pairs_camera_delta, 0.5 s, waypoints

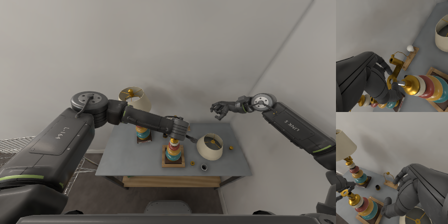R 223 15 560, -65 66 38, -14 -59 79, 21, tips 14 16 91, 14 62 91, 5 37 62, -9 34 55, -18 33 50. L 44 113 604, -17 65 74, -27 69 -67, 11, tips 14 -22 91, 14 -55 92, 6 -37 53, -8 -36 47, -18 -35 43. Base. Head 0 48. Camera 858, 0 -67 -74

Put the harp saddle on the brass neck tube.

R: position x=+0 y=+0 z=+0 grip=+1 thumb thumb_x=+0 thumb_y=+0 thumb_z=+0 index index_x=+0 index_y=+0 index_z=+0 middle middle_x=+0 middle_y=+0 middle_z=+0 ring ring_x=+0 ring_y=+0 ring_z=+0 little little_x=+0 little_y=+0 little_z=+0 | L: position x=+1 y=+11 z=+11 rotation rx=-0.1 ry=+0.1 rz=+0.1 grip=-11 thumb thumb_x=+0 thumb_y=-3 thumb_z=-2 index index_x=+1 index_y=+6 index_z=-3 middle middle_x=+0 middle_y=+0 middle_z=+1 ring ring_x=+0 ring_y=+0 ring_z=+0 little little_x=+0 little_y=+0 little_z=+0 | base forward=+0 left=+0 turn_left=+0.0
